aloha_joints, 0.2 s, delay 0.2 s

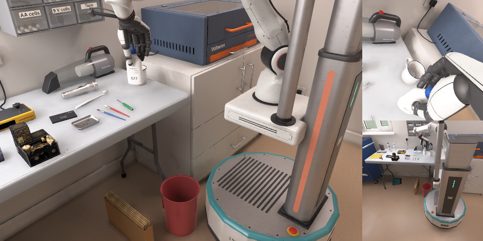R joints -50 26 78 -68 105 75, 540 363 908, -1 1 -100, 59 -81 -2, 32, tips 22 41 176, 30 93 178, 6 94 178, -17 88 173, -39 92 155. Torso joints 340. Camera -401 1075 1279, 59 -63 -50, -74 -67 -2
[-0.866, 0.449, 1.361, -1.188, 1.835, 1.318, 0.23, 0.022, 0.041, 0.176, 0.030, 0.093, 0.178, 0.006, 0.094, 0.178, -0.017, 0.088, 0.173, -0.039, 0.092, 0.155, 0.340]

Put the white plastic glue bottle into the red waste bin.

[-0.872, 0.432, 1.380, -1.180, 1.840, 1.304, 0.12, 0.024, 0.063, 0.170, 0.030, 0.079, 0.174, 0.006, 0.085, 0.175, -0.017, 0.089, 0.173, -0.039, 0.092, 0.155, 0.340]
